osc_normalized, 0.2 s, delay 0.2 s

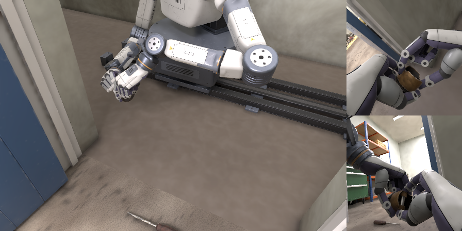R 482 194 218, -1 97 -25, 66 20 73, 22, tips 9 20 124, 16 69 125, 6 45 63, -10 43 56, -22 42 51. L 486 221 201, 11 -4 -99, -99 9 -11, 22, tips 30 -20 124, 19 -68 125, 6 -46 60, -10 -43 56, -22 -42 51. Base. Camera 744 891 746, -42 -61 -67, -82 57 1

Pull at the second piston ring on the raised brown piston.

[0.000, 0.000, 0.000, 0.000, 0.000, 0.000, 0.86, 0.000, 0.000, 0.000, 0.000, 0.000, 0.000, 0.000, 0.000, 0.000, 0.000, 0.000, 0.000, 0.000, 0.000, 0.000, 0.000, 0.000, 0.000, 0.000, 0.000, 0.000, 0.84, 0.009, 0.003, 0.003, 0.000, 0.000, 0.000, 0.000, 0.000, 0.000, 0.000, 0.000, 0.000, 0.000, 0.000, 0.000, 0.000, 0.000, 0.000]
